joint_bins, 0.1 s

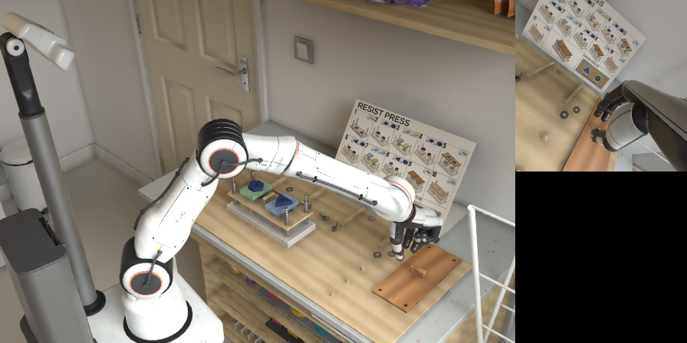R joints 29 28 93 30 43 -79, 688 -225 89, -1 1 -100, 98 19 0, 28, tips 21 42 177, 34 91 178, 9 91 177, -14 57 94, -30 56 84. Torso joints 495. Base. Camera -289 -1033 1185, 45 69 -56, 82 -58 -5

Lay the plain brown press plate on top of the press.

131 133 123 128 129 127 53 128 128 128 128 128 128 128 128 128 128 128 128 128 128 128 128 128 128 128
